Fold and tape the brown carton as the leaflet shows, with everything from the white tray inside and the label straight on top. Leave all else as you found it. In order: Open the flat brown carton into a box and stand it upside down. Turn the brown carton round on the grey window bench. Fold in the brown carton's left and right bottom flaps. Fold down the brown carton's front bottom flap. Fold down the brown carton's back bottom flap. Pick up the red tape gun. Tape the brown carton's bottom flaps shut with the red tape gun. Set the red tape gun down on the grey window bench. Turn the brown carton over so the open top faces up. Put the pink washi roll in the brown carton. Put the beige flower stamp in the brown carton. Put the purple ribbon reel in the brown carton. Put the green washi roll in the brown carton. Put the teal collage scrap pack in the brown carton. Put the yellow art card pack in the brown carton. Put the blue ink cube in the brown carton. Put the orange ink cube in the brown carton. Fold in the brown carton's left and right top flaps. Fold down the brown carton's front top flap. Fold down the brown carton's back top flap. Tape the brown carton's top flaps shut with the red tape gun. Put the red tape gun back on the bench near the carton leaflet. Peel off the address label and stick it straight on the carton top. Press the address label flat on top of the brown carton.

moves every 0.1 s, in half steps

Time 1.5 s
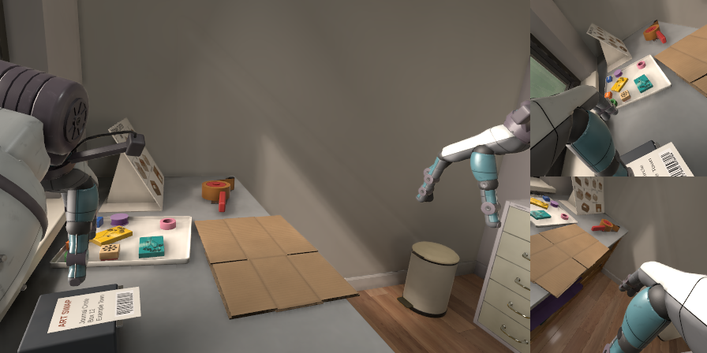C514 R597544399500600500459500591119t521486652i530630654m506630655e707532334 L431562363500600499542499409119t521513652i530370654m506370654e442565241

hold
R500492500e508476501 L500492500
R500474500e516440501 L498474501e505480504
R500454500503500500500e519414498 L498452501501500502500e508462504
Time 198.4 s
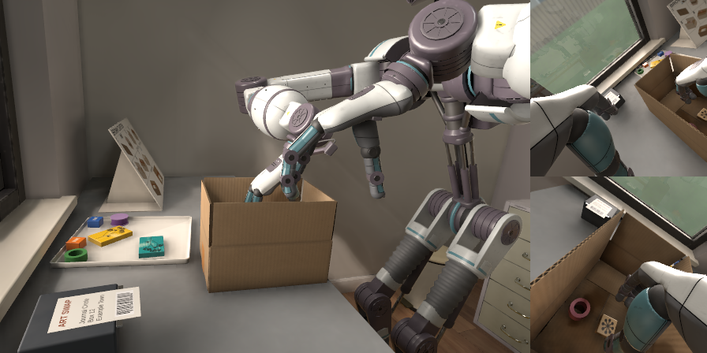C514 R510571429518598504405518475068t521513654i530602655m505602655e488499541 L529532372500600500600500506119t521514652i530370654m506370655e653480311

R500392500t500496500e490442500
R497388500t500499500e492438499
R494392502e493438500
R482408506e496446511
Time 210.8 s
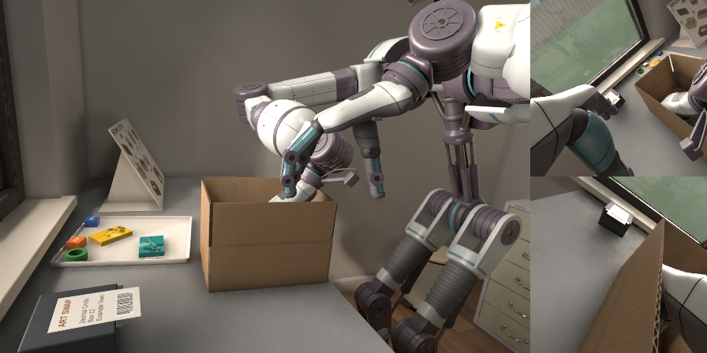C514 R515583410513599503404514475034t522527653i530577654m506585655e489505519 L529532372500600500600500506119t521514652i530370654m506370655e653480311

R500490500i500501500m500501500
R500472500t500497500i500503500m500503500
R500450500t500494500i500509500m500508500
R500426500t500491500i500516500m500509500e490456500
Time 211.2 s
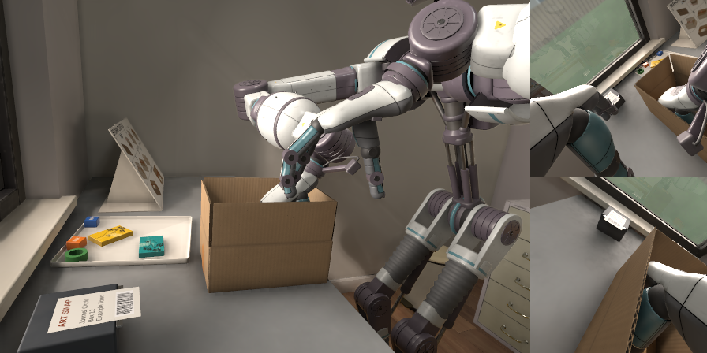C514 R515577410513599503404513475040t522524653i530581654m506589655e489503519 L529532371500600500600500506119t521514652i530370654m506370655e653480311

R500410500t500490500i500517500m500510500e489444499
R499396498t500490500i500515500m500510500e489440499
R500392500502500499500t500490500i500512500m500510500e492442499
R493396500t500494500m500506500e493442500
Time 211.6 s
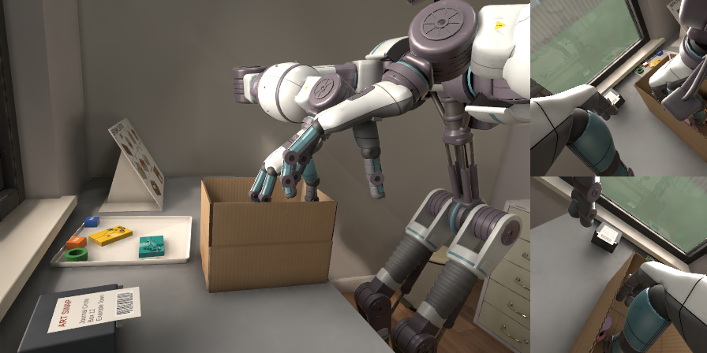C514 R515554410513599503404513475072t521511654i530603655m505604655e487491519 L529532371500600500600500506119t521514652i530370654m506370655e653480311

R483404501t500498500e495446504
R466426501t500501500e495456514
R443444501501502502500t500502500e496462521
R418470502500504503500e498476527
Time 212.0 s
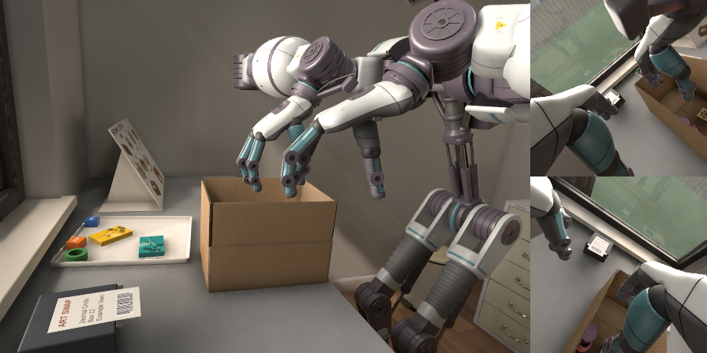C514 R508540410513599503404513476074t521510653i530605654m505605655e486481522 L529532372500600500600500506119t521514652i530370654m506370655e653480311

R401484503500504503500e499486531
R391496503500502503500e499494531
R388498502500502503500e498496527
R387500504498504504500e500496523
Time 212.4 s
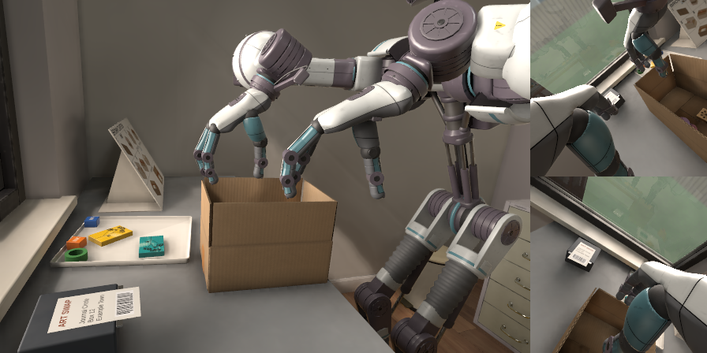C514 R483538410512599503403512478073t521511653i530605654m505605655e485479528 L529532372500600500600500506119t521514652i530370654m506370655e653480311

R388498502499504506500e501498517
R388498502499504506500e500496510
R390502504499504506500e499500506
R387500504e500500503
